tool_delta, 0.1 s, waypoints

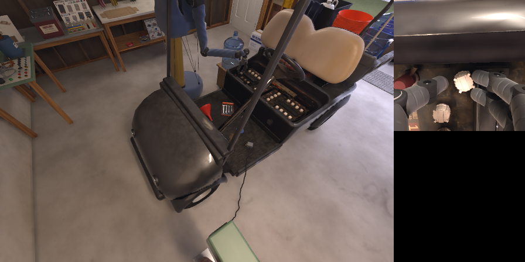R 572 1271 1863, 0 100 0, 90 0 45, 37, tips 0 -31 177, 15 28 177, -15 29 178. Base. Camera 1822, 0 81 59, 100 0 0

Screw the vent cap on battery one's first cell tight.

R500493500500500501501t500500500i500500500m500501500 B500500500
